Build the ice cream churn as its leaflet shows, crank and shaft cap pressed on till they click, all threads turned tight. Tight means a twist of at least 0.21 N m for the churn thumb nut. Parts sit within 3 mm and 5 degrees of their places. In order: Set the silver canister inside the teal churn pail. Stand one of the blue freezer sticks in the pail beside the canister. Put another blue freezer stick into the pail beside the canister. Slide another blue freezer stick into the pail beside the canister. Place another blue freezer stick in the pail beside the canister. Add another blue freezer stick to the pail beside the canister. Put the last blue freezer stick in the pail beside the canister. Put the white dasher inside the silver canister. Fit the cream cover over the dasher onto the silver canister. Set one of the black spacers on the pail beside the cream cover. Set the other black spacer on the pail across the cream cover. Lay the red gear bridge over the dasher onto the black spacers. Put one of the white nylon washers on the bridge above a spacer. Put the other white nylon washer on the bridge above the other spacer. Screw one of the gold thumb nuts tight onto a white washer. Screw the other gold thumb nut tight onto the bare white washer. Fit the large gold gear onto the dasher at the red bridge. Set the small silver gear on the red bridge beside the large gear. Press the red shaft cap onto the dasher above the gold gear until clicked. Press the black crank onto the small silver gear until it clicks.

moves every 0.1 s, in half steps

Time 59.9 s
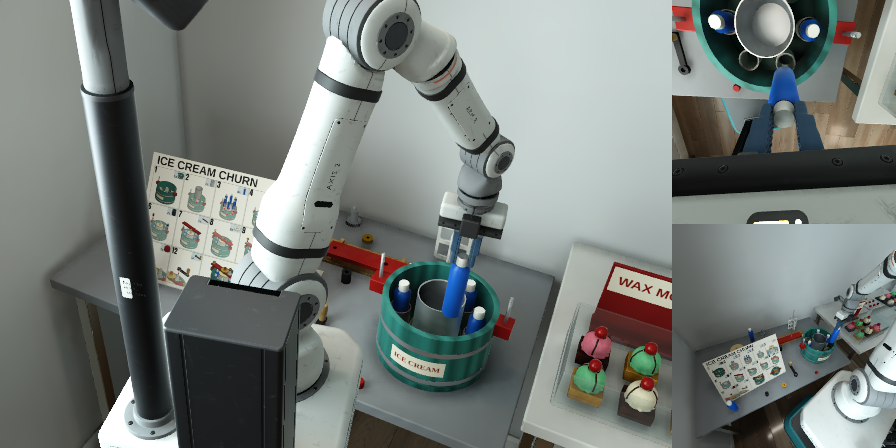C537 R570701494500600500596500472021e516577456

R503512500
hold
hold
R499526502
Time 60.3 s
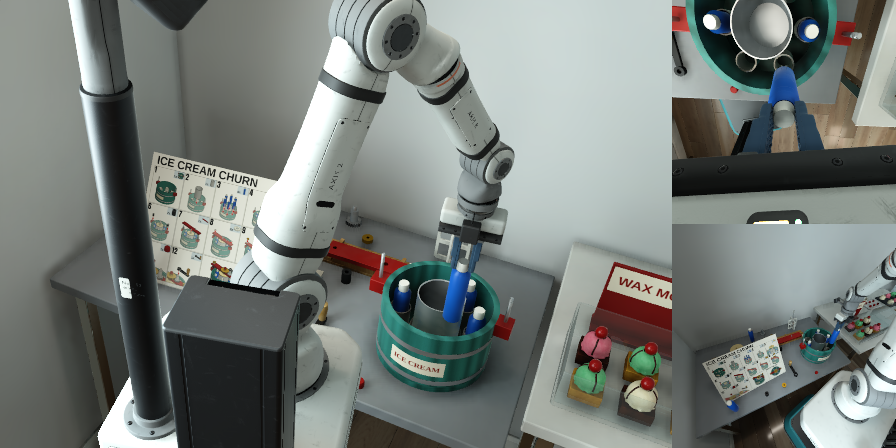C537 R570703494500600500596500472021e517578457

R499556502
R500578503
R500582500
R498568499
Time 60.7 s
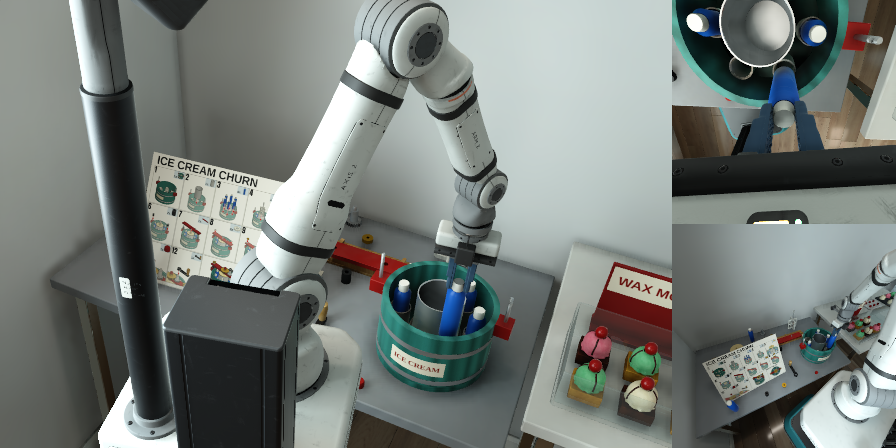C537 R570718494500600500596500472021e527583464

R498548499
R498538499
R500538500
R500550500
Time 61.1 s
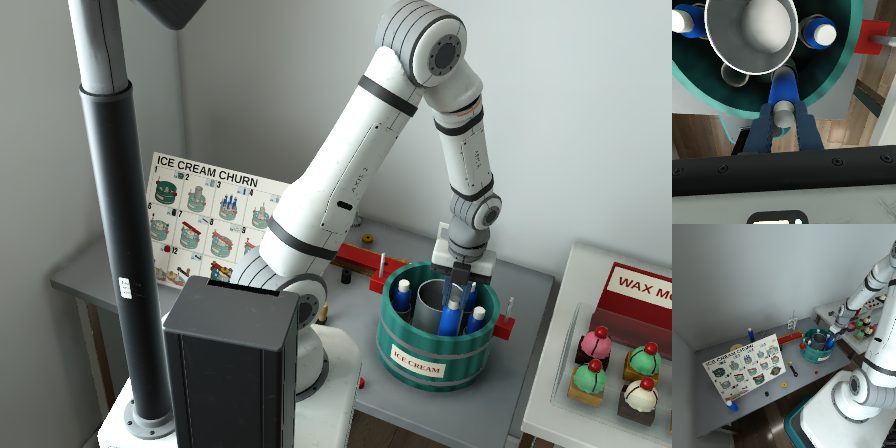C537 R570728494500600500596500472021e534588469

R500562500
R498562499
R500552500
R500538500
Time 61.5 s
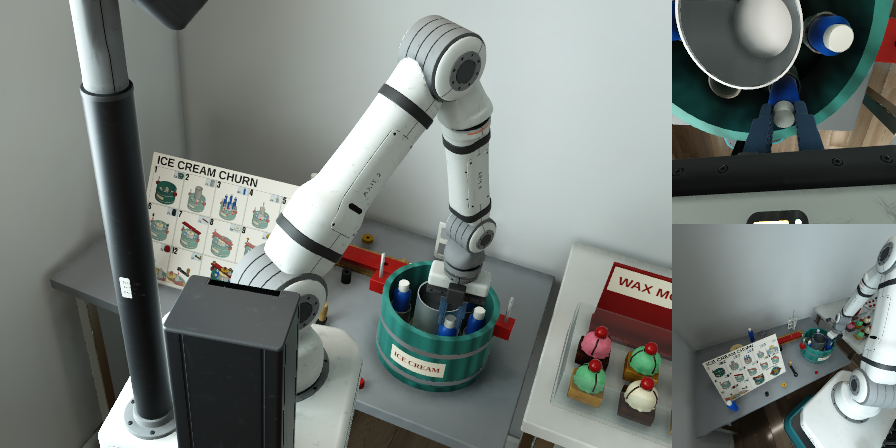C537 R570741494500600500596500472021e542596475

R500524500
R500510500
R498502499
hold
